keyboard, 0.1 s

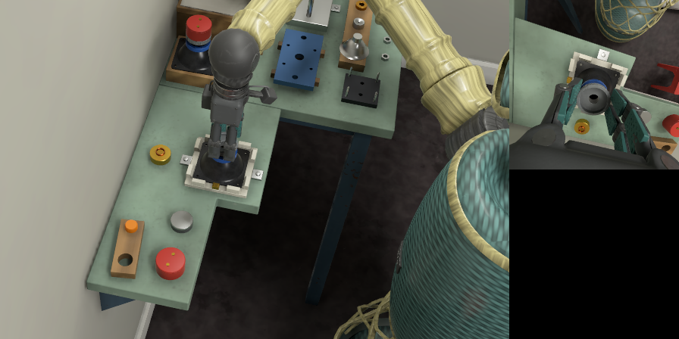R 50 1182 993, 0 100 0, -18 0 -98, 51. Camera 1273, 7 79 61, 100 -9 0

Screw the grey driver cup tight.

> e11 x10
